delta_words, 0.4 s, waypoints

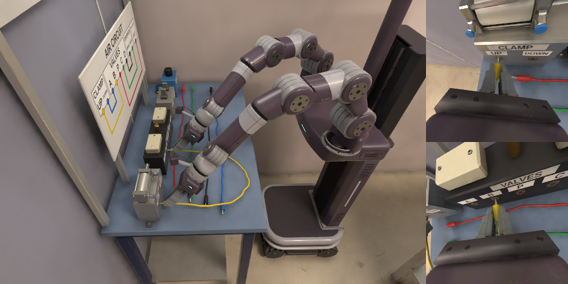R -155 729 714, -65 73 -18, -3 21 98, 14. L -152 727 475, -67 69 -29, -2 37 93, 14. Base. Camera 787, -1 70 72, 100 2 0

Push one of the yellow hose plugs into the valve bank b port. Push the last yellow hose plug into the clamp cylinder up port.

R left 6 tipaway 0 close 14 L left 6 down 1 away 1 close 13
